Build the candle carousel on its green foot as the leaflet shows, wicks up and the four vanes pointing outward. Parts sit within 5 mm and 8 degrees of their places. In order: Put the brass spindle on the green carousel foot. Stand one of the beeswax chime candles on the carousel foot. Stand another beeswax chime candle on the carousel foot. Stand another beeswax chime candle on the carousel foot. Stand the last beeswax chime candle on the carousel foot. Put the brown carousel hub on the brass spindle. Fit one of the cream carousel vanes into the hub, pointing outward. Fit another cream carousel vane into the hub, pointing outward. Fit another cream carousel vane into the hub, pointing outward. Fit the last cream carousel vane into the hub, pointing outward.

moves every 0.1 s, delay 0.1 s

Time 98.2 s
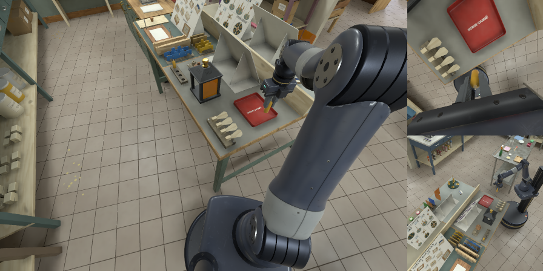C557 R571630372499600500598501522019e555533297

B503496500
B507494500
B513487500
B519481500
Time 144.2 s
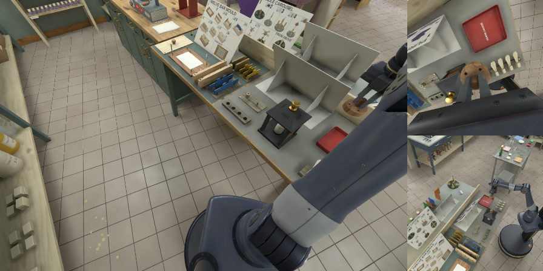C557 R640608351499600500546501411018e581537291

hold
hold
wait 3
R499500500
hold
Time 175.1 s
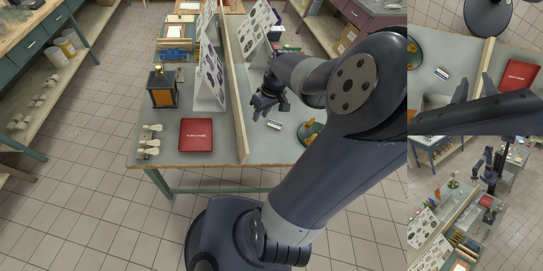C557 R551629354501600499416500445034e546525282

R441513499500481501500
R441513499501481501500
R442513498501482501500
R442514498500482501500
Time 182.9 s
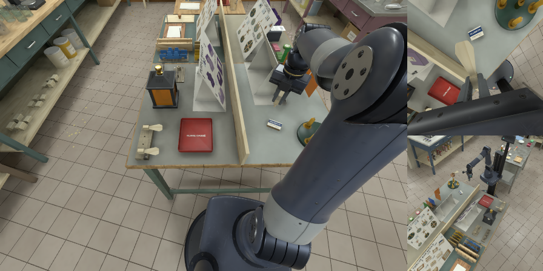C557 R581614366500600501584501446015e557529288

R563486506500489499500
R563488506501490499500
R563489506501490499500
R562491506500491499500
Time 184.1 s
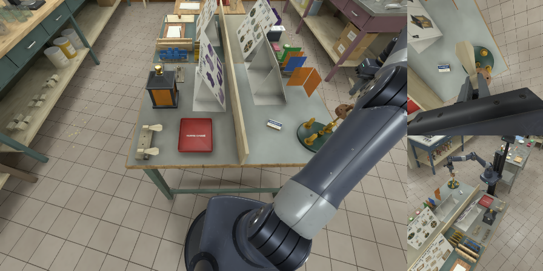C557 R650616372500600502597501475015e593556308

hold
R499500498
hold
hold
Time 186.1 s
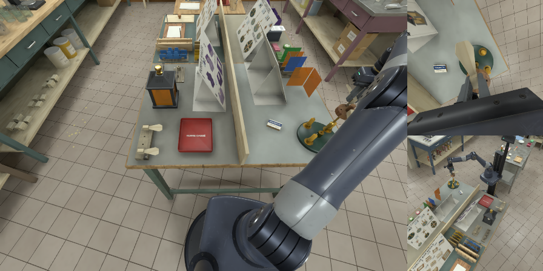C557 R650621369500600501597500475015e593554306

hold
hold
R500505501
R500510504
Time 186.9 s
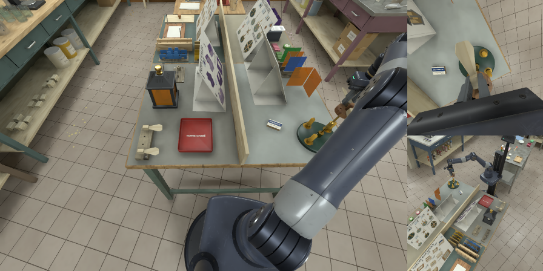C557 R650626370500600501597500475015e593556307

hold
hold
R500500499500501500519
hold
hold
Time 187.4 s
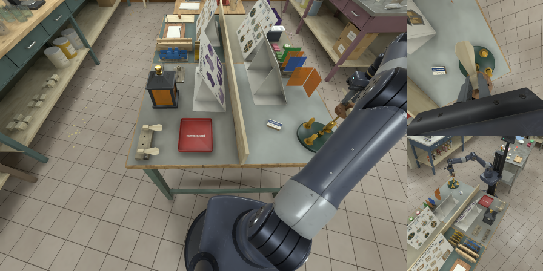C557 R650626371500600501597500474025e593556307

hold
hold
hold
hold
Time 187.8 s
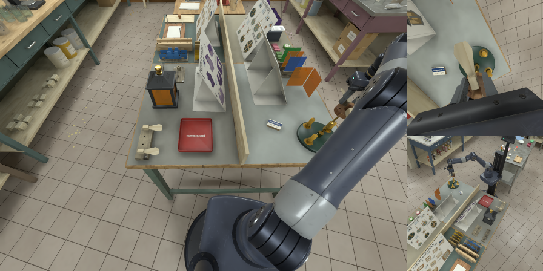C557 R650626371500600501597500474034e593556307

hold
hold
R499491499501499500500
R499483498
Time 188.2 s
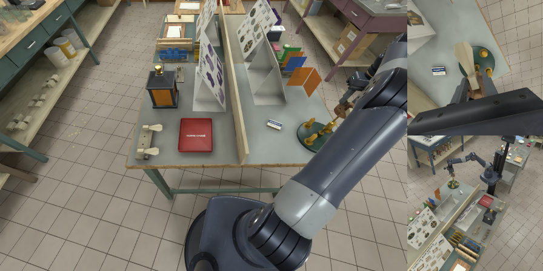C557 R650626371500600501597500474034e593555307

R499476498
R496476498500500499500
R482480496500502500500
R465486494500504501500
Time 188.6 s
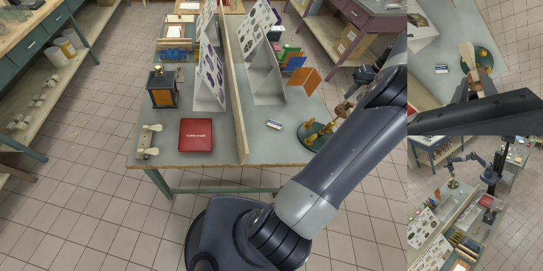C557 R649617370501600502597500474034e590551305

R450493492500506500500
R442501491499508500500
R438505490499508500500
R440508490500508500500
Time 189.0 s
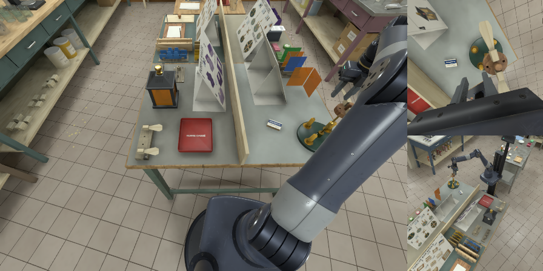C557 R627615367501600501594500465034e575538298

R440509490500510501500
R440510491500510501500
R439511491500511501500
R440511490500511501500
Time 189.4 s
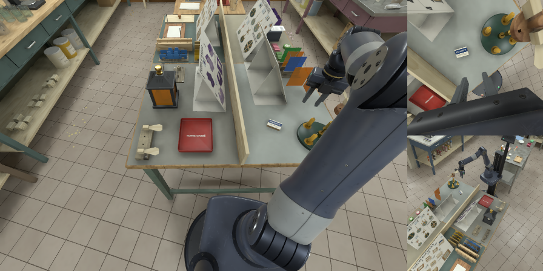C557 R600619364501600501587500451034e562530290

R441511490500511501500
R440512490500512501500
R440512491500513501500
R440513491500513501500
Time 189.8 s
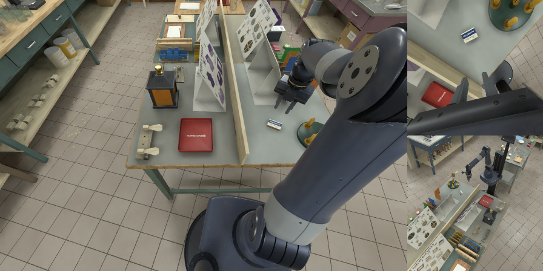C557 R573625360501600501577500436034e552527285

R441513491500513501500
R441513491500513501500
R442512492500512501500
R441513491499513501500
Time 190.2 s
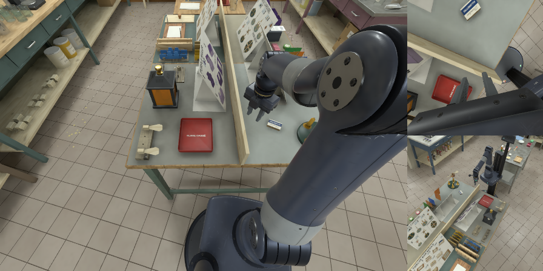C557 R546631356502600501563500422034e545526283

R441514491499513501500
R440514492500513501500
R441514492500513501500
R441514491500513501500
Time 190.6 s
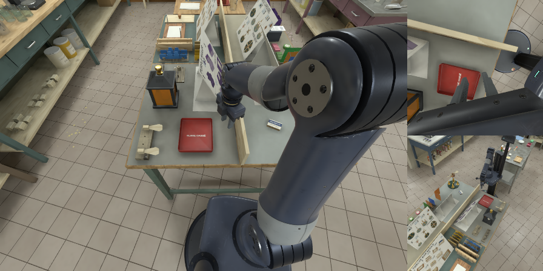C557 R520637353502600501546500411034e536528286

R442514492500512501500
R442513493500511501500
R442514493500511501500
R441514492500511501500
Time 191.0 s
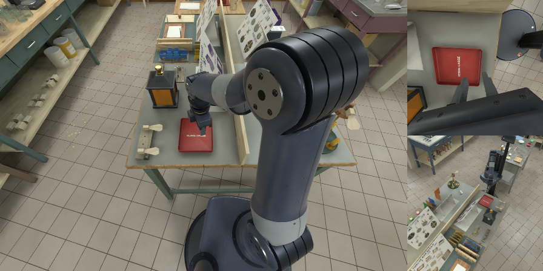C557 R493643349502600500529500404034e524532291

R442515492500510502500
R441516493500510502500
R442515493500509501500
R441516492500508501500
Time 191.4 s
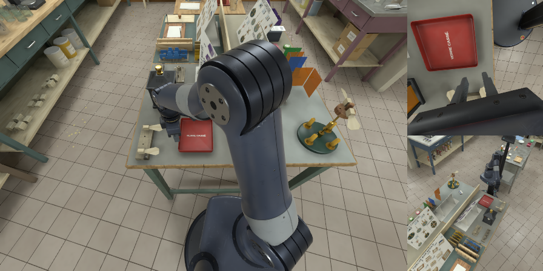C557 R468651346501600500514500401034e509540295

R441518492500507501500
R444518493500506501500
R449518493500504501500
R460517495500502501500
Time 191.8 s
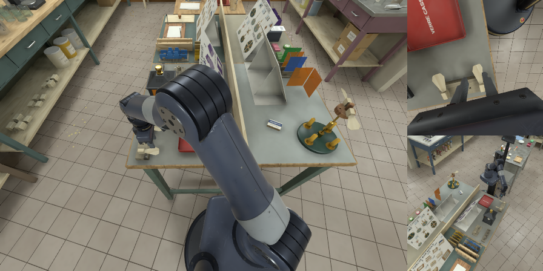C557 R442659342501600500504500400034e494551297

R472515497
R484512498
R494506499
hold
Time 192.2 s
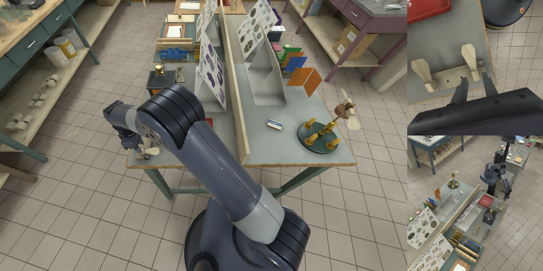C557 R431665341500600500503500400034e488558298

R501499500
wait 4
R502499500
hold
hold
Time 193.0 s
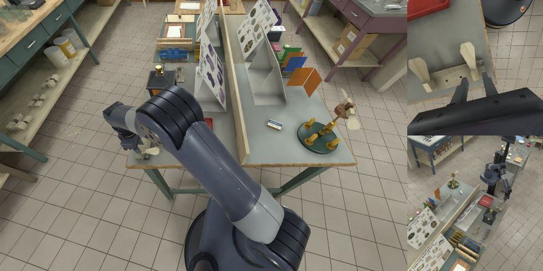C557 R431665341500600500503500400034e488558298

hold
R500506500500501500500
R498513500500503500500
R499517500
R500517500
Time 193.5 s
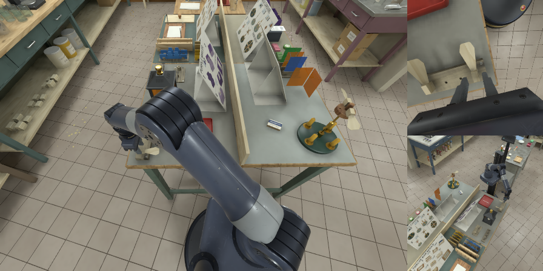C557 R431669341500600500500500400034e486561299

R501514500
R501509500
R501504500
hold
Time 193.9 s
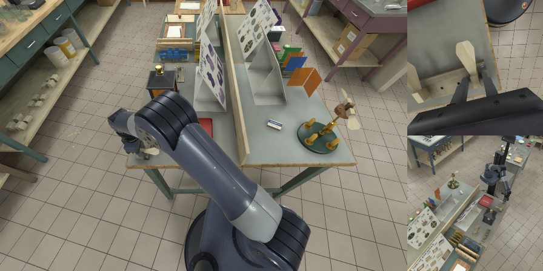C557 R431675341500600500500500400034e485563300

hold
R501499499500500500466
hold
hold
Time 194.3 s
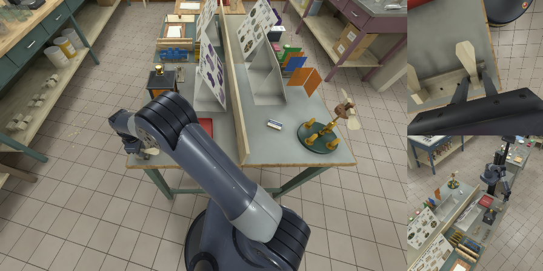C557 R431675341500600500500500400025e485563300

hold
hold
hold
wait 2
R501495500
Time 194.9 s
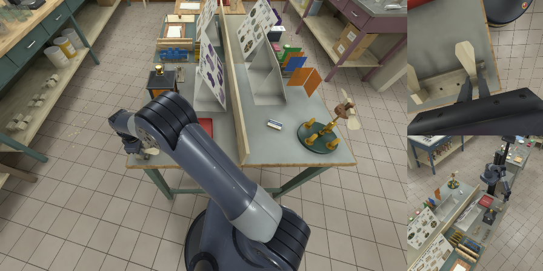C557 R431675341500600500500500400015e485563300

R501490500
R501485500
R501481500
R501478500
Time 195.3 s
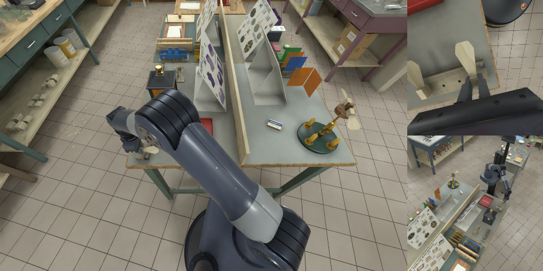C557 R431669341500600500500500400015e486560299

R503476500
R515474500
R530474501
R544476503500501500500
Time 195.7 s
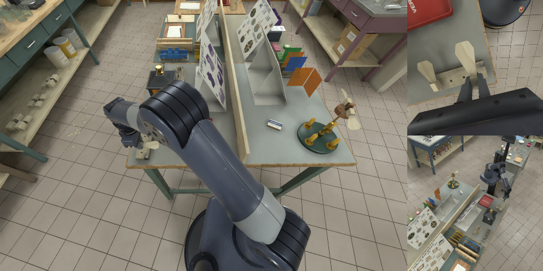C557 R437658342500600500500500400015e493552297

R554477504500502499500
R560479505500502499500
R560481505
R560482504499502500500
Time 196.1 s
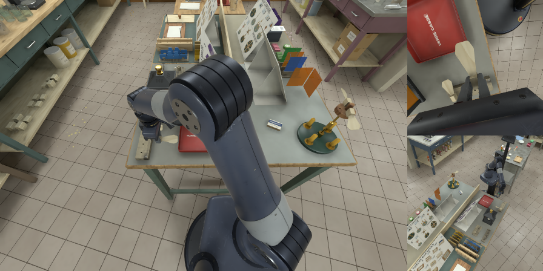C557 R462649344500600501498501400015e509539294

R560483504
R560485505500502499500
R561485505500502499500
R560485504500502499500
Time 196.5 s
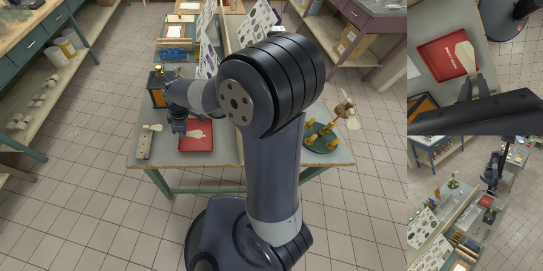C557 R488642346500600500495500400015e524531289

R561485505500502499500
R561486505500502499500
R562487505500503499500
R561487505500503499500
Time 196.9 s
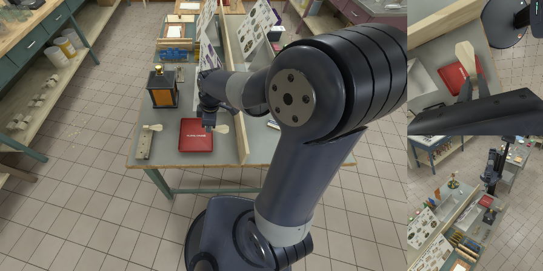C557 R514636348500600500491500400015e536526283

R562486506500502499500
R561486505500502499500
R561487505500503499500
R561487506500503499500
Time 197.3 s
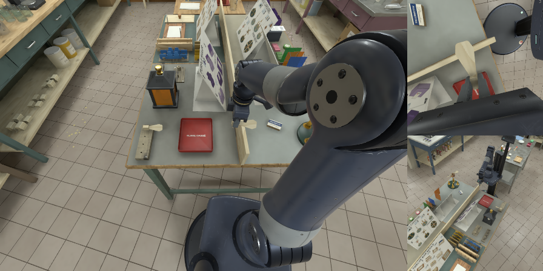C557 R541630350500600500487500401015e545525279

R561487506500502499500
R561487506500502499500
R562487506500502499500
R562487506500502499500
